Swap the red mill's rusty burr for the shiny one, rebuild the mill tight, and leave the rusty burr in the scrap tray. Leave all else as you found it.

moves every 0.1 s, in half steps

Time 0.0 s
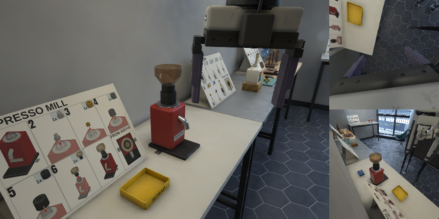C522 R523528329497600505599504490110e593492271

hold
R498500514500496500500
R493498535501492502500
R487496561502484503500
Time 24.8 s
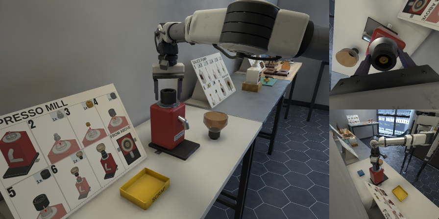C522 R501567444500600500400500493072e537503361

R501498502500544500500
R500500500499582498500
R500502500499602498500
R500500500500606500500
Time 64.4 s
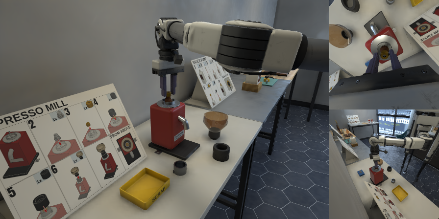C522 R502563445500600500417500445023e535511360

hold
hold
hold
R501500502500492500500
R501500502500456500500
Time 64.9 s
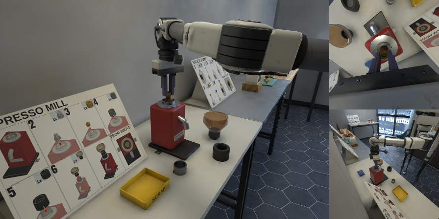C522 R502563444500600500418500443020e536511360

R501500502500416500500
R501500502500396500500
R501500502500392500500
R501500502501392502500
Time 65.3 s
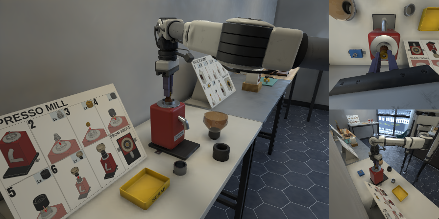C522 R501563444500600500471500404020e536510361

R501500502501392502500e498502501
R501500502500392500500
R501500502500392500500
R501500502500392500500
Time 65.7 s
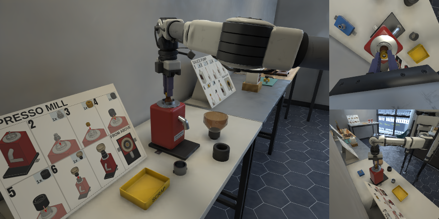C522 R501563444500600500538500408020e536509360

R502500503500392500500
R502500503501392502500
R501500502501392502500
R501500502501390502500
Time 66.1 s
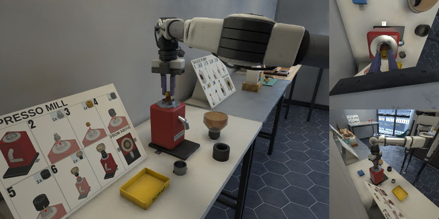C522 R502563444500600500596500471020e536508360

R500500503501390502500
R500500503501392502500
R500500503501392502500
R500500503500392503500
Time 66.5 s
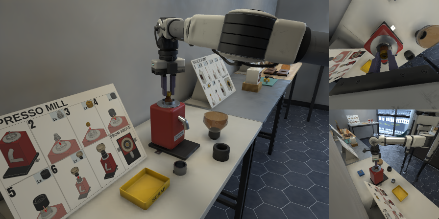C522 R502563444501600500588499547020e536506360

R500500503500392503500
R500500503500392503500
R500500503501392502500
R500500503501392502500
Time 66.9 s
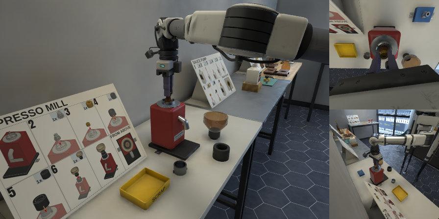C522 R502563444501600500529500596020e537504361

R500500503500392503500
R500500503500392503500
R498500501501392502500
R498500501501392502500
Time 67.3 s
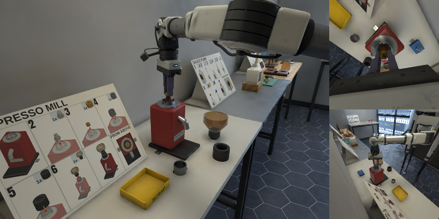C522 R502563444500600500452500588020e537502361

R498500501501392502500
R500500500501392502500
R500500500500400500500
R500500500500436500500
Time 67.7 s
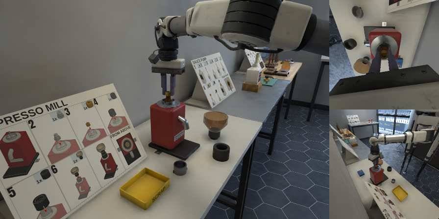C522 R502563445500600500405500530020e538499361

hold
R500500500500496500500
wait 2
R500500500500500500513
hold
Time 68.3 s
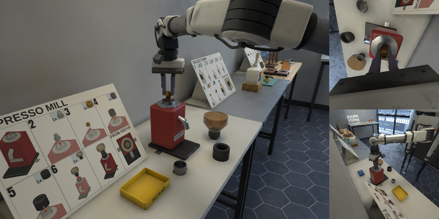C522 R502563445500600500402500520020e538498362

hold
hold
hold
hold
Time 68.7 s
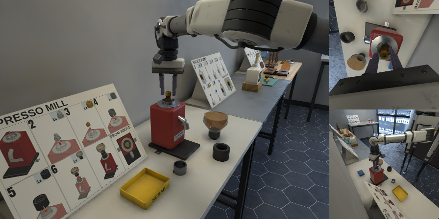C522 R502563445500600500402500520033e538498362

R500500500500506500500
R500500500500544500500
R500500500500584500500
R500500500500604500500
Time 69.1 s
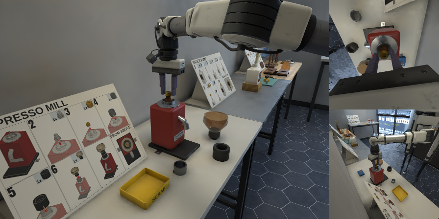C522 R502563445500600500418500557033e538499361

R500500500500606500500
R500500500500608500500
R500500500499608498500
R500500500499608498500
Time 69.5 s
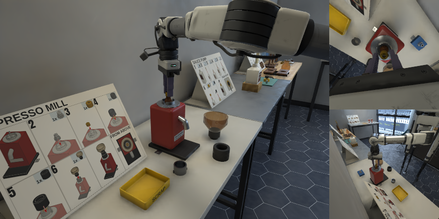C522 R502563444500600500482500598033e537502361

R501500502500608500500
R501500502500608500500
R500500500500608500500
R498500501500606500500
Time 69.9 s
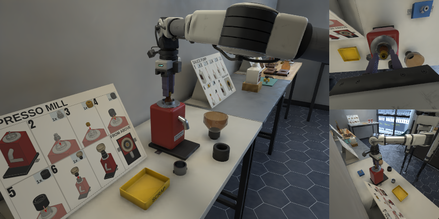C522 R502563445500600500557500582033e537504361

R500500500499606498500
R500500500499608498500
R500502500500608500500
R500500500502608499500
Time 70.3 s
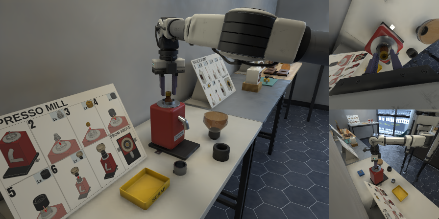C522 R502563445500600500598500519033e536506361

R500500500499608498500
R499500498499608498500
R500500500500608500500
R500500500500608500500
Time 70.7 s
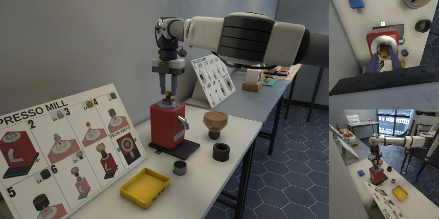C522 R502563445500600500582500443033e536508360

R500500500499608498500
R500500500499606498500
R500500500500606500500
R500500500500608500500
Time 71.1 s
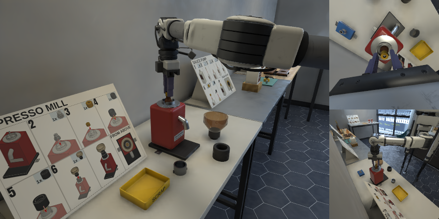C522 R502563445500600500519500402033e536509361

R500500500500608500500
R501500502499608498500
R500500500499608498500
R500500500499608498500
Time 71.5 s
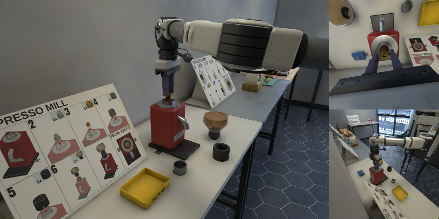C522 R502563445500600500452500412033e536510361

R500500500500600500500
R500500500500564500500
R500500500500524500500
R500500500500504500500
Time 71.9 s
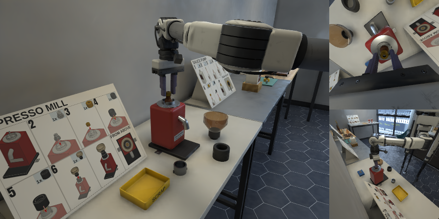C522 R502563445500600500417500445033e536511361

hold
R500500500500500500467
hold
hold
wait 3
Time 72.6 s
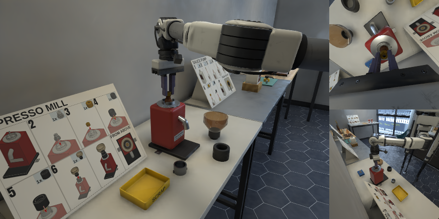C522 R501563444500600500417500445020e536511361

R501500502500492500500
R501500502500456500500
R501500502500418500500
R501500502501396502500
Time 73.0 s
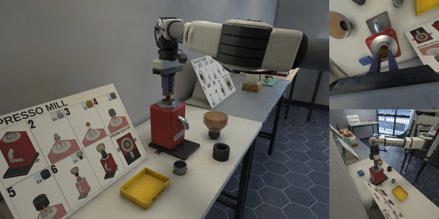C522 R501563444500600500430500429020e536510361

R501500502501392502500e498504501
R501500502500392500500
R501500502500392500500
R501500502501392502500
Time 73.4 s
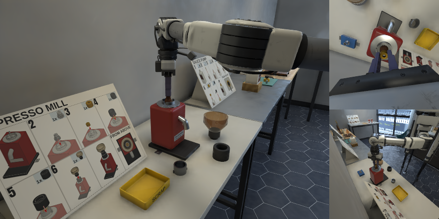C522 R501563444500600500510500400020e536510361

R501500502501392502500
R501500502500390500500
R502500503500390500500
R502500503501392502500
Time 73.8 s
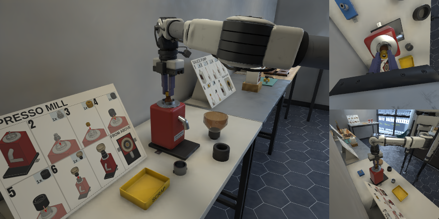C522 R501563444500600500578500437020e536509361

R502500503501392502500
R501500504501392502500
R501500504501392502500
R500500503501392502500
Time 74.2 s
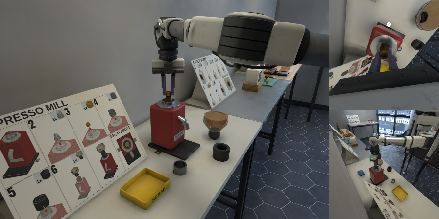C522 R502563444501600500600499510020e536507361

R500500503501390502500
R500500503500390503500
R500500503500392503500
R500500503500392503500
